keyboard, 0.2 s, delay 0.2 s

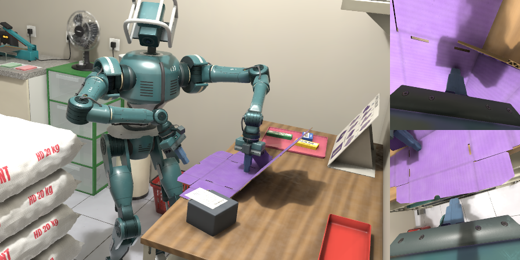R 19 700 1546, 57 82 -5, -42 23 -88, 0. L 267 714 1543, -1 100 -7, 87 -3 -49, 0. Base. Camera 1569, 3 34 94, 100 -8 0

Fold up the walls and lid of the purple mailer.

R> d18 f23 s8 l6
